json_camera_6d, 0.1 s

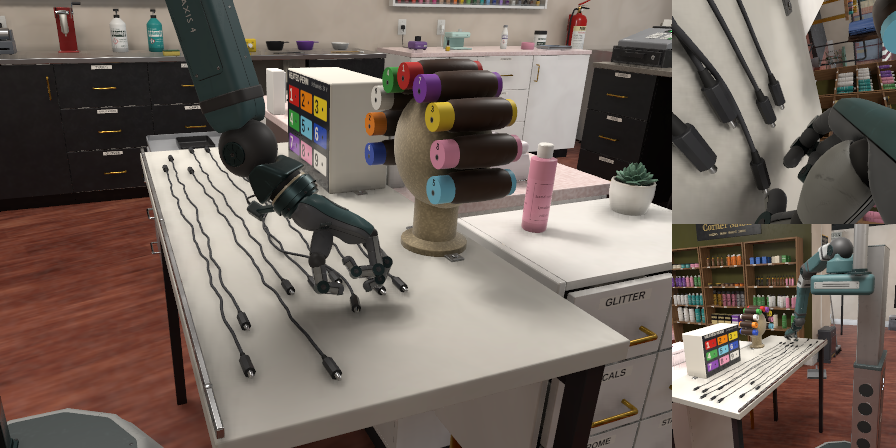R 25 93 725, 15 97 -21, 97 -11 22, 14, tips 17 27 106, 17 67 107, 7 44 74. Camera 370, 2 -93 -36
{"arm": {"position": [0.025, 0.093, 0.725], "rotation": [-0.188, 0.236, 0.954, 0.970, -0.106, 0.217], "gripper": 0.014, "thumb": [0.017, 0.027, 0.106], "index": [0.017, 0.067, 0.107], "middle": [0.007, 0.044, 0.074]}}

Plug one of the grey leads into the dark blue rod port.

{"arm": {"position": [0.028, 0.110, 0.734], "rotation": [-0.173, 0.200, 0.964, 0.976, -0.099, 0.196], "gripper": 0.014, "thumb": [0.017, 0.027, 0.106], "index": [0.017, 0.067, 0.108], "middle": [0.007, 0.044, 0.074]}}
